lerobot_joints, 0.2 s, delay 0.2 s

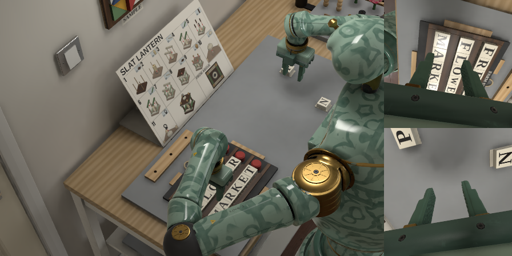R joints 43 57 -38 121 116 -133 -173, 404 -303 114, 1 -1 -100, -100 -1 -1, 44. L joints 89 62 -90 133 115 -105 14, 358 240 142, 0 0 -100, 100 -1 0, 45. Torso joints 317. Base. Camera -166 949 1457, 41 -50 -76, -81 -58 -5
{"right_j1.pos": 42.9, "right_j2.pos": 56.7, "right_j3.pos": -37.8, "right_j4.pos": 121.2, "right_j5.pos": 115.9, "right_j6.pos": -133.3, "right_j7.pos": -173.0, "right_grip.pos": 40, "left_j1.pos": 89.1, "left_j2.pos": 62.1, "left_j3.pos": -90.3, "left_j4.pos": 133.4, "left_j5.pos": 114.6, "left_j6.pos": -105.1, "left_j7.pos": 14.3, "left_grip.pos": 41, "t1.pos": 317.0, "forward.pos": 0.0, "left.pos": 0.0, "turn_left.pos": 0.0}

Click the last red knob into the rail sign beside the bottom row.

{"right_j1.pos": 43.0, "right_j2.pos": 56.7, "right_j3.pos": -37.9, "right_j4.pos": 121.2, "right_j5.pos": 116.0, "right_j6.pos": -133.3, "right_j7.pos": -172.9, "right_grip.pos": 40, "left_j1.pos": 89.4, "left_j2.pos": 62.9, "left_j3.pos": -90.2, "left_j4.pos": 133.2, "left_j5.pos": 115.1, "left_j6.pos": -105.6, "left_j7.pos": 13.5, "left_grip.pos": 41, "t1.pos": 317.0, "forward.pos": 0.0, "left.pos": 0.0, "turn_left.pos": 0.0}
